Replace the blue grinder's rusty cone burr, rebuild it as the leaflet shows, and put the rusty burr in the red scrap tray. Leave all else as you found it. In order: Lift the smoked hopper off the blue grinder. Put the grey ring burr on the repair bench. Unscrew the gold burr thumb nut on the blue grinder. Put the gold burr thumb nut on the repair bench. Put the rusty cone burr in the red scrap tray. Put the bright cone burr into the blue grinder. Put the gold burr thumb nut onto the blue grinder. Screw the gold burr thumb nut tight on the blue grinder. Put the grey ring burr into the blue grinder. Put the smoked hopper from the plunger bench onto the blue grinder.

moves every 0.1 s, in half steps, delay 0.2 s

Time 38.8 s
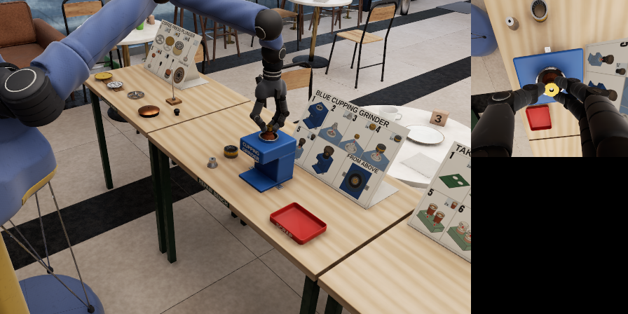C532 R529669573500600500590500544014t500482675i515518677m485518677e432564623

R496494501500512500500t500504499i500497499m500497499e508476481
R496494501500536500500t500499500i500501500m500501500e502460473
R496496501500562500500t500498500i500502500m500502500
R496496501500574500500t500497500i500503500m500503500e505472479
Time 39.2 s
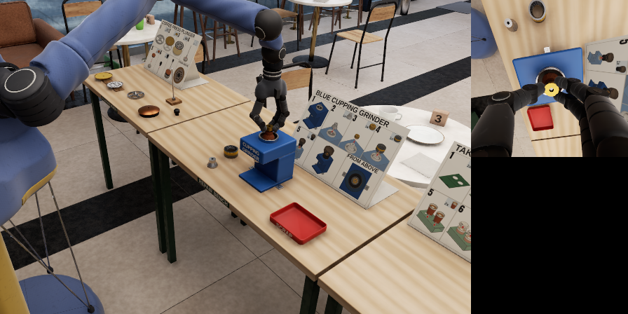C532 R529669573500600500594500534016t500481676i515519678m485519678e431559621

R496496503500586500500
R498496500500596500500t500498500i500502500
R498496500500600500500e506470473
R498496500500602498500
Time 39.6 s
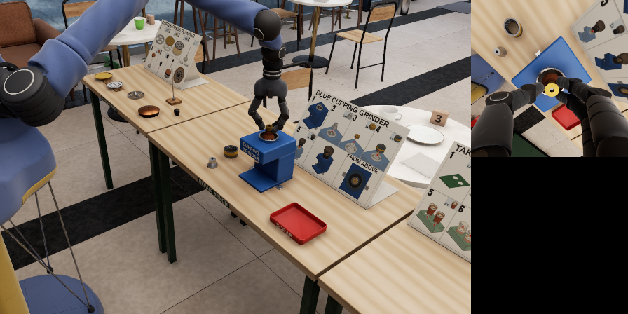C532 R529669574500600500596500473022t500478676i515522678m485523678e431552617

R498496502502600498500i500501500m500501500e506466469
R500496500500602500500t500499500
R500494500500602500500
R500496500500602498500t500498501i500501500m500501500e508468467
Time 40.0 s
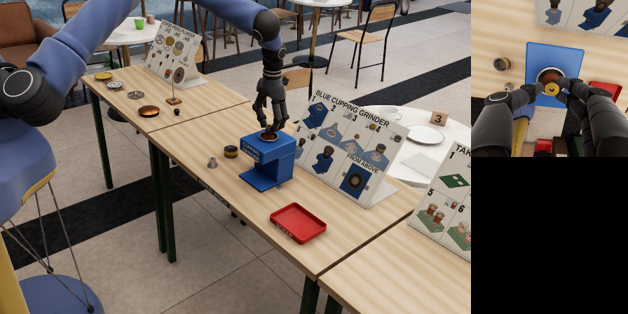C532 R530669574499600500552500414024t500477675i515523678m485523678e430544611

R500496500500602498500t500498501
R500494498500602498500m500501500
R500496498500604500500e511470458
R500496498500600500500t500499500
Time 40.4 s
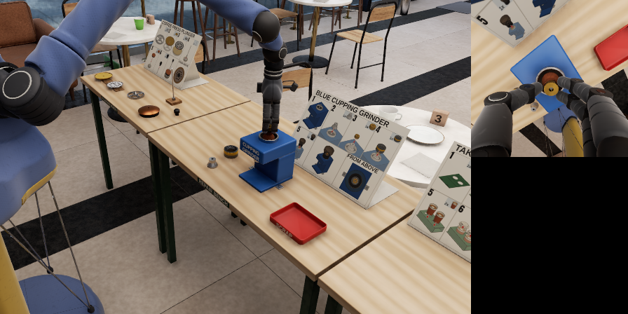C532 R530669575500600500479500402026t500475676i515524678m485524678e430536604

R500496498502592498500e512486472
R500496498500584498500
R500496498500588500500
R497494496500598500500
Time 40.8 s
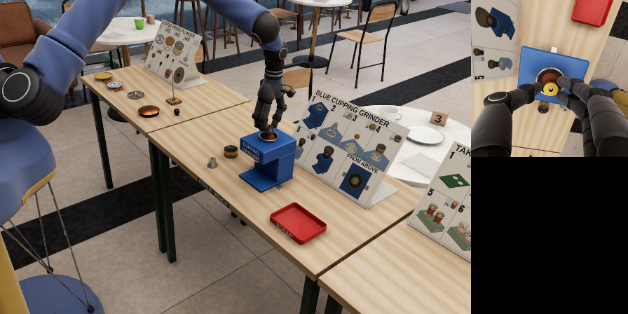C532 R531669574500600500421500439027t500474676i515524678m485524678e431530597

R497496494500606498500e513472450
R497496494500606498500
R497496496500604500500
R496496497500604500500
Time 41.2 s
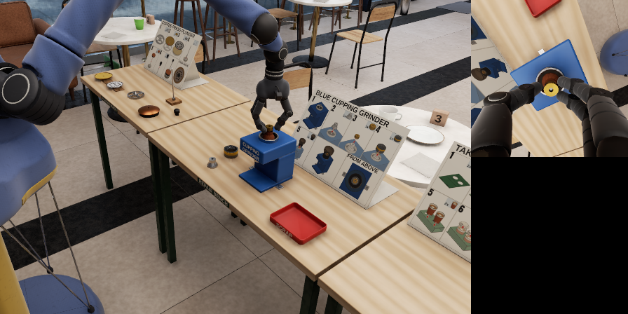C532 R531669574500600500401500510028t500474676i515524678m485524678e432523587

R496496497500606498500
R496494497500610498500e516476439
R496494497502610500500
R496496497502610500500
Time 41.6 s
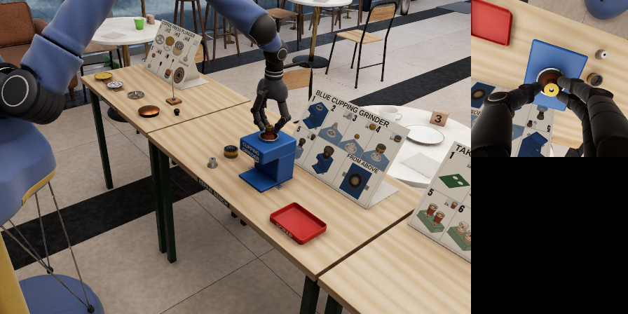C532 R530669573500600500437500578028t500474676i515524678m485524678e433517576

R494498497500608500500t500503500i500497500m500497500
R494496499500580500500t500510500i500495500m500495500
R496496501500546500500
R496496499500520498500t500504500i500495500m500495500
